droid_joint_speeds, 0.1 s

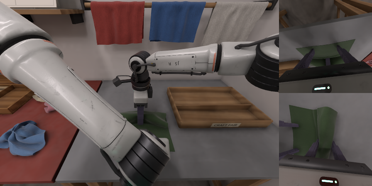R joints 107 6 -111 75 -68 77 -28, 499 -4 20, 0 0 -100, 100 1 0, 52. L joints 125 -1 -116 127 -104 68 -49, 369 -5 18, 53 0 -85, 0 100 0, 99. Torso joints 209. Base. Camera 156 0 413, 80 0 -60, 0 -100 0

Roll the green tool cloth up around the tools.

[-0.02, -0.01, 0.00, -0.07, 0.00, 0.02, -0.05, 0.60, 0.00, 0.00, 0.00, 0.00, 0.00, 0.00, 0.00, 0.22, 0.000, 0.000, 0.000, 0.00]
